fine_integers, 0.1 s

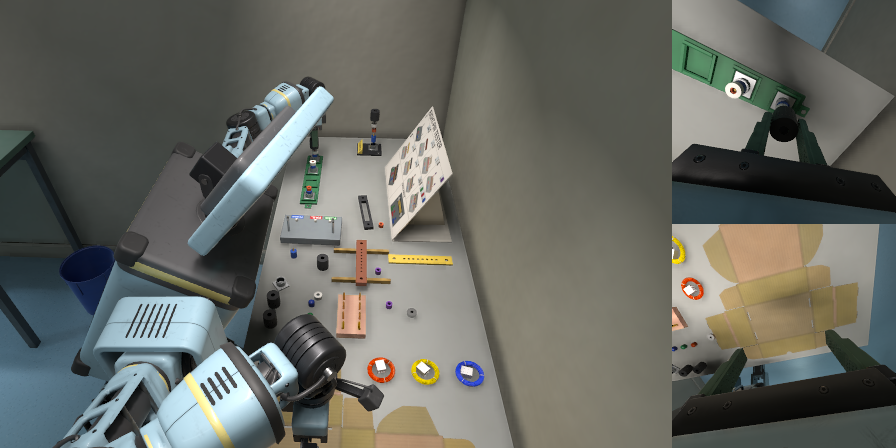R 341 -364 277, 0 0 -100, 0 -100 0, 110. L 243 820 95, 0 0 -100, -22 97 1, 34. Base. Camera 388 -695 983, -3 76 -65, 100 4 0
34067,-36407,27718,31414,5,10,11000,24309,82026,9459,3540,-31186,-81,3370,0,0,0

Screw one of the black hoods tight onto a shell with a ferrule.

34059,-36411,27759,31409,12,15,11000,24312,82017,9459,7048,-30585,-211,2980,4,-6,1
